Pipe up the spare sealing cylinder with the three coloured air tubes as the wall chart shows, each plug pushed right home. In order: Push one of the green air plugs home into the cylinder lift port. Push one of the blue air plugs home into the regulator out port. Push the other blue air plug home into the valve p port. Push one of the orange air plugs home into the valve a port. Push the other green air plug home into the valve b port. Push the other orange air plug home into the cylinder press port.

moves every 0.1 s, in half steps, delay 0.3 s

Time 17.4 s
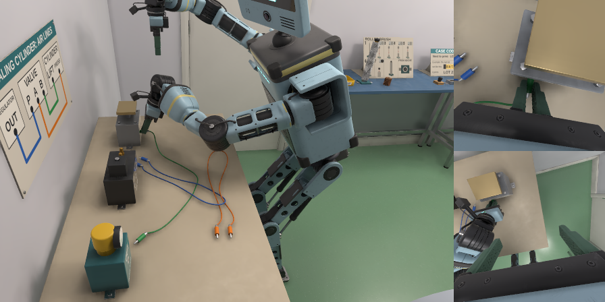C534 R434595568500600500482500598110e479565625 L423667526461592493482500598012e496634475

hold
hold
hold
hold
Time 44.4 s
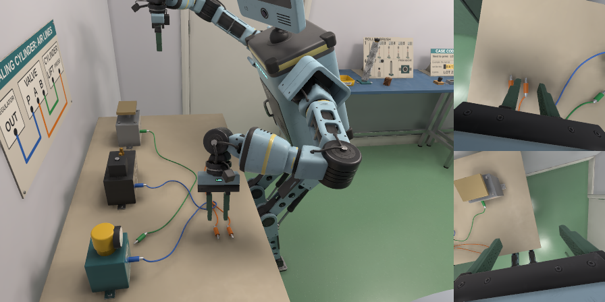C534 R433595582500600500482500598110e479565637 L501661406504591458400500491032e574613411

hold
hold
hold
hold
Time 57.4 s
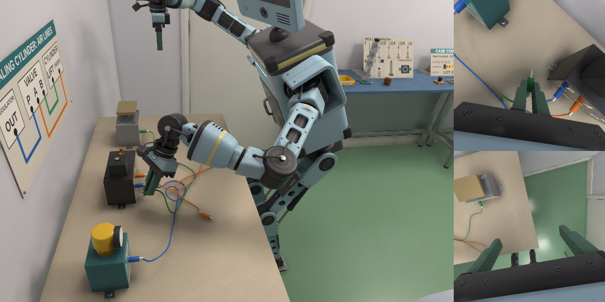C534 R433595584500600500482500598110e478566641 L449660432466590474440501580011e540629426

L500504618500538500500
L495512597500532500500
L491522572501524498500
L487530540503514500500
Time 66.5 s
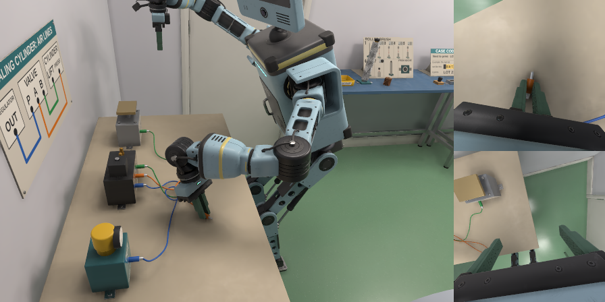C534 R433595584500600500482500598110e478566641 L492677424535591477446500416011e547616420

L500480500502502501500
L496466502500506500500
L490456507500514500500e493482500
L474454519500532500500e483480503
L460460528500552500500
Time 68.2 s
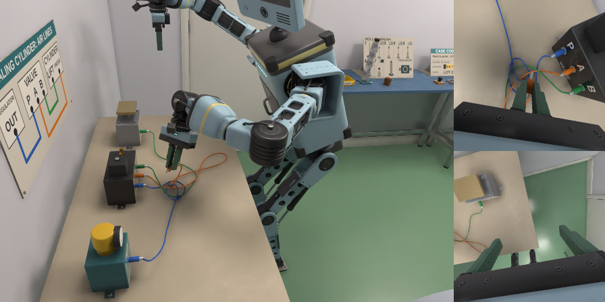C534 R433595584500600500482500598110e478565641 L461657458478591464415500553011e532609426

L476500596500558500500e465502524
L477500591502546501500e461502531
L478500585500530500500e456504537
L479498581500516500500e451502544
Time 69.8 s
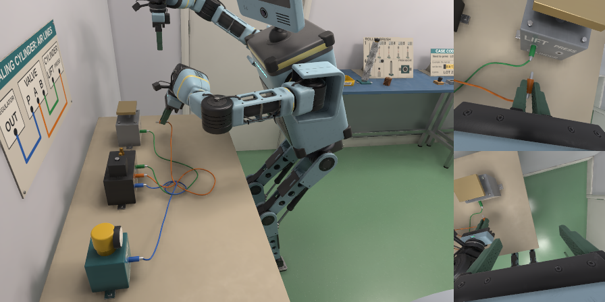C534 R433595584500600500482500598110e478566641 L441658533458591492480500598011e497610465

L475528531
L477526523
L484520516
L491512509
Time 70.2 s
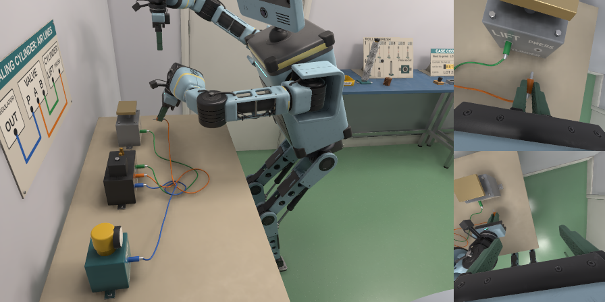C534 R433595584500600500482500598110e478566641 L435662544459591492482500598011e493612478

L495506504
hold
L500500500
hold
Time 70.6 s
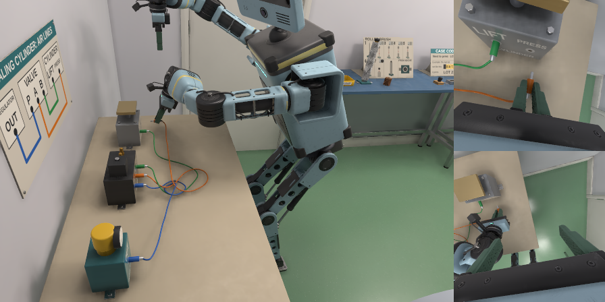C534 R433595584500600500482500598110e478566641 L432666547458591493482500598011e492615483

L498500499
L492500494
L484500488
L477502484
L471502482
L472500485
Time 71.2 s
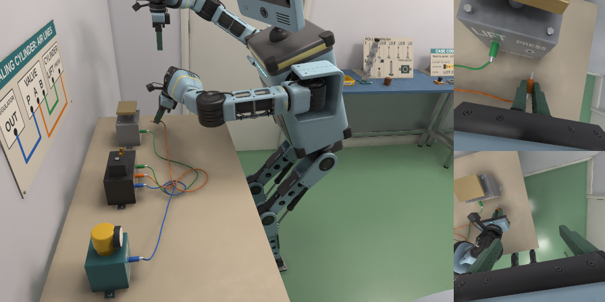C534 R433595584500600500482500598110e478566641 L431666547458591493482500598011e492615483

L478500489e498490503
L482500494
L482500497
L487500498
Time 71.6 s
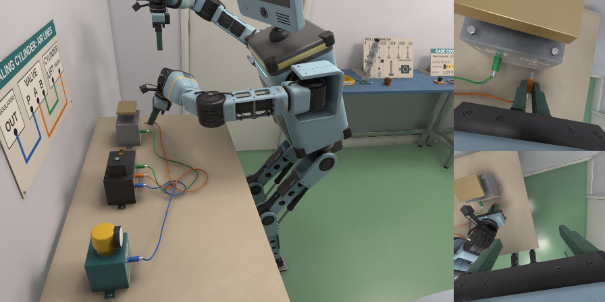C534 R433595584500600500482500598110e478566641 L426666543459591493482500598011e492615483

L490500497
hold
hold
hold
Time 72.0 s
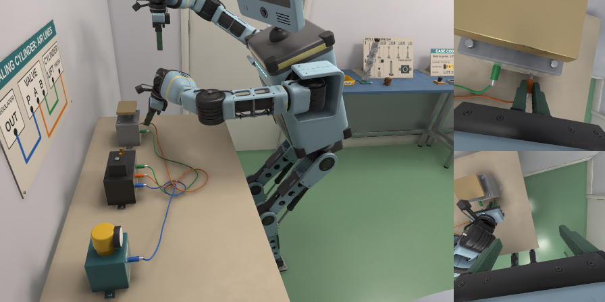C534 R433595584500600500482500598110e478566641 L422667542459591492482500598011e492614485

hold
L487500498
L478500497
L473500496
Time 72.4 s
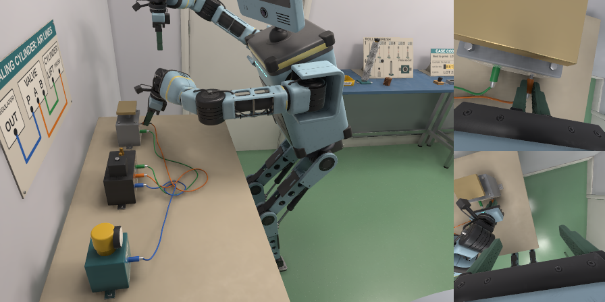C534 R433595584500600500482500598110e478566641 L422667542459591493482500598011e492614485

L467500494
L475500494
hold
L475500494
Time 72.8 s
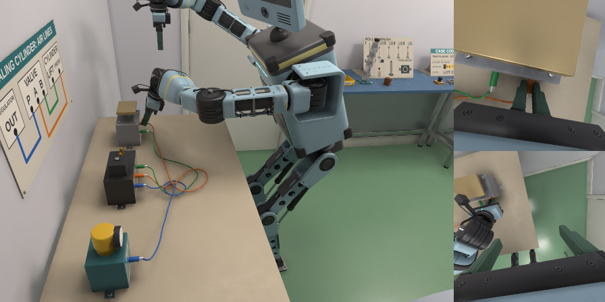C534 R434595584500600500482500598110e478566641 L420667542460592492482500598011e491614487

hold
L476500495
L487500498500500503500
L500498500
L502498501502500501500
hold
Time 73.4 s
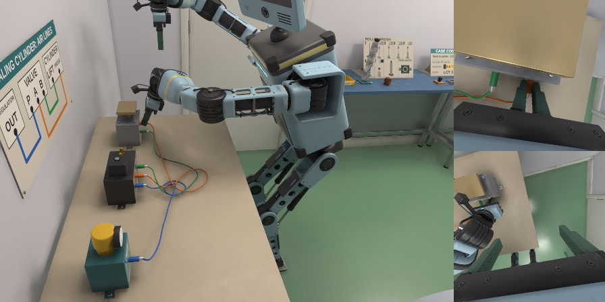C534 R434595584500600500482500598110e478566641 L420667542461592492482501598011e491614487

hold
hold
L502498501500500500521
hold
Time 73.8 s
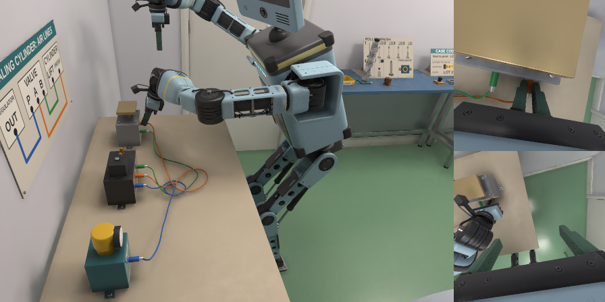C534 R433595584500600500482500598110e478566641 L420667542461592493482500598011e491614486

hold
hold
hold
hold
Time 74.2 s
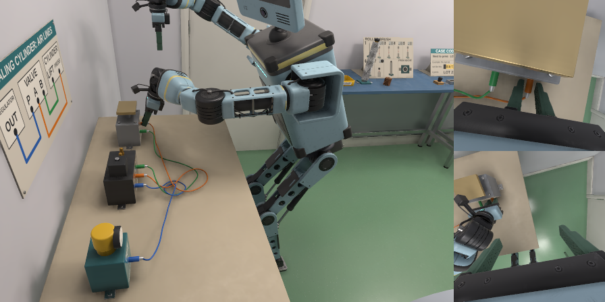C534 R433595584500600500482500598110e478565641 L420666542461592493482500598029e491614486

hold
L503494500
L507484500
L513468502
L521456505500500500508
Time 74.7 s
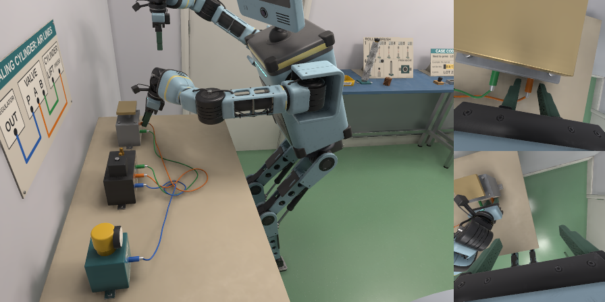C534 R433595584500600500482500598110e478566641 L420666542461592493482500598032e491614486

L534444507e500468483
L547438509500500500525e502464477
L562438510
L571440514500500500524
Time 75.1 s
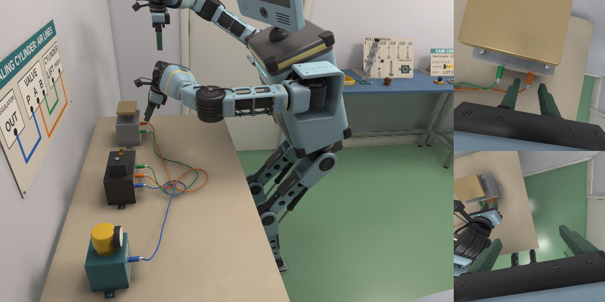C534 R433595584500600500482500598110e478566641 L424658542461592493482500598040e491611484

L568444512
L561452511498500499506
L545464510
L528480505
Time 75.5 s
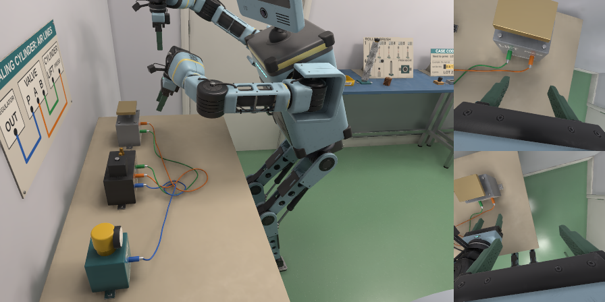C534 R433595584500600500482500598110e478566641 L438645545460591493482499598079e492604479

L513490502
hold
hold
hold
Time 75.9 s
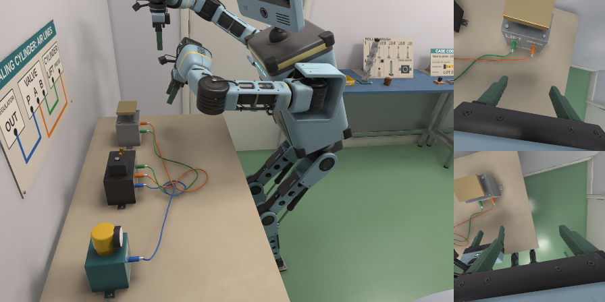C534 R433595584500600500482500598110e478566641 L446638546460591493482500598080e492601478

hold
hold
hold
hold
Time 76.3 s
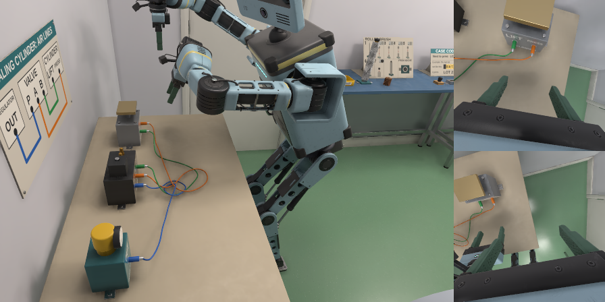C534 R433595584500600500482500598110e478566641 L447638546460592493482500598080e492600478

hold
hold
hold
hold
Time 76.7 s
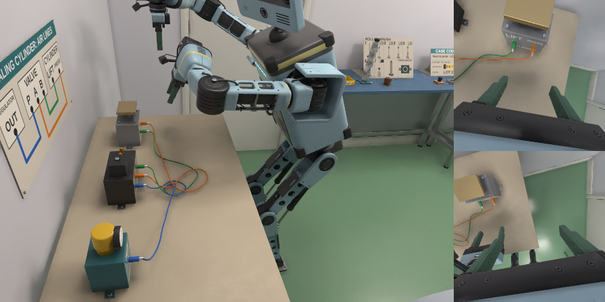C534 R433595584500600500482500598110e478566641 L447638546460592493482500598080e492600478

done
